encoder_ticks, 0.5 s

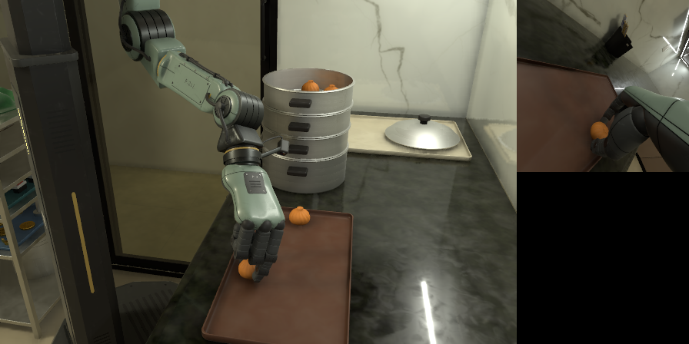R joints 83 9 73 -25 -49 22, 84 -556 841, -22 0 -98, -13 -99 2, 20, tips 19 29 150, 20 84 151, 8 52 89, -13 48 80. Torso joints 830. Base. Camera -247 -1131 1336, 46 77 -44, 86 -52 0
2994,2155,2876,1758,1491,2293,20,19,29,150,20,84,151,8,52,89,-13,48,80,830,0,0,2048

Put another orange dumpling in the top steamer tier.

2993,2147,2917,1769,1460,2276,4,20,38,147,21,75,149,8,52,82,-13,49,73,830,0,0,2048
